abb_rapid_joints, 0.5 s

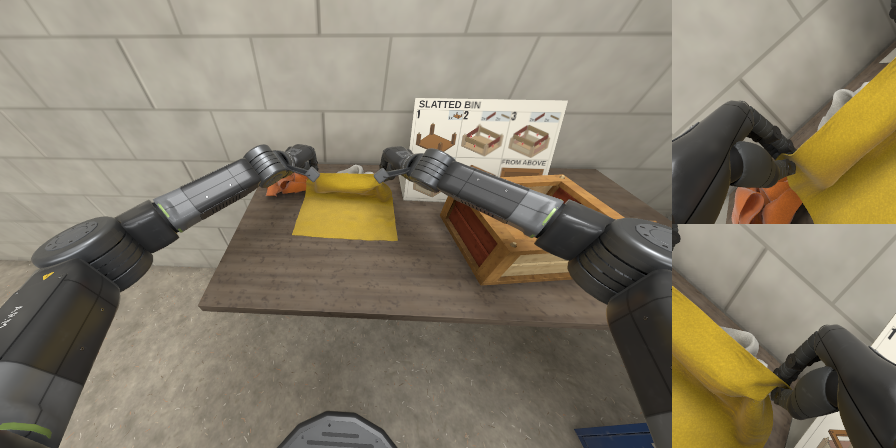R joints 93 30 -86 75 37 -36 54, 754 -108 96, 46 13 -88, 84 24 48, 0, tips 13 36 124, 25 46 124, 8 49 126, -10 43 56, -22 42 51. L joints 88 30 -77 73 40 -36 42, 758 109 95, 46 -15 -88, -83 28 -48, 0, tips 12 -40 125, 23 -51 126, 6 -52 126, -10 -43 56, -22 -42 51. Torso joints 184. Base. Head 3 35. Camera 164 4 468, 71 4 -71, 5 -100 -1
T_ROB_R: MoveAbsJ [93.0,30.4,-86.0,75.1,37.3,-36.3,53.6], vmax, fine, tool0;
T_ROB_R: g_MoveTo 0.0;
T_ROB_R: Set_thumb [13.2,36.5,124.5];
T_ROB_R: Set_index [24.5,46.1,124.3];
T_ROB_R: Set_middle [8.2,48.8,126.1];
T_ROB_R: Set_ring [-10.1,42.5,56.1];
T_ROB_R: Set_little [-21.7,41.6,51.0];
T_ROB_L: MoveAbsJ [87.8,29.7,-77.1,72.9,40.4,-36.0,41.9], vmax, fine, tool0;
T_ROB_L: g_MoveTo 0.0;
T_ROB_L: Set_thumb [12.5,-40.3,125.2];
T_ROB_L: Set_index [23.0,-51.3,125.9];
T_ROB_L: Set_middle [5.6,-51.5,125.5];
T_ROB_L: Set_ring [-10.0,-43.0,55.8];
T_ROB_L: Set_little [-21.8,-41.6,50.9];
Set_torso [184.0];
Set_base [0.0,0.0,0.0];
Set_head [2.9,35.4];

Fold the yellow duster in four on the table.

T_ROB_R: MoveAbsJ [88.1,34.5,-83.1,86.4,26.0,-40.8,61.6], vmax, fine, tool0;
T_ROB_R: Set_thumb [17.3,59.0,115.9];
T_ROB_R: Set_index [20.3,37.1,121.0];
T_ROB_R: Set_middle [4.7,37.7,120.0];
T_ROB_R: Set_ring [-10.6,42.1,56.6];
T_ROB_R: Set_little [-21.2,41.1,51.5];
T_ROB_L: MoveAbsJ [83.5,35.3,-75.7,85.2,29.9,-39.7,51.0], vmax, fine, tool0;
T_ROB_L: Set_thumb [17.1,-64.2,115.9];
T_ROB_L: Set_index [20.3,-39.5,121.1];
T_ROB_L: Set_middle [5.8,-41.5,120.5];
T_ROB_L: Set_ring [-9.9,-42.6,55.8];
T_ROB_L: Set_little [-21.2,-41.3,51.1];
Set_base [0.0,-0.1,0.0];
Set_head [3.0,35.4];
